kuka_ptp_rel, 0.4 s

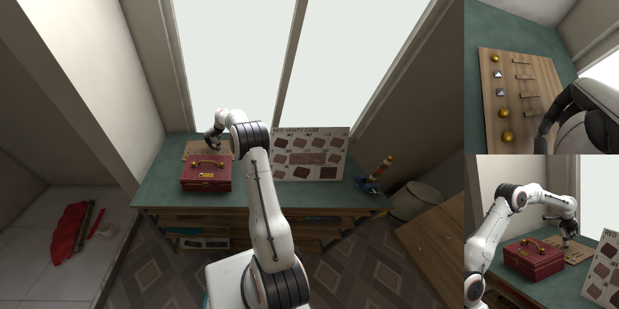R joints 4 45 70 7 47 -58, 807 6 34, -9 -13 -99, 87 47 -14, 0, tips 24 53 155, 26 80 156, 9 64 89, -14 61 80, -31 59 73. Torso joints 496. Base. Camera 22 131 709, 70 -22 -68, -30 -95 0

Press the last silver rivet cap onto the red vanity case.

PTP_REL {A1 -6.54, A2 -2.35, A3 4.94, A4 -30.50, A5 -9.67, A6 35.16}
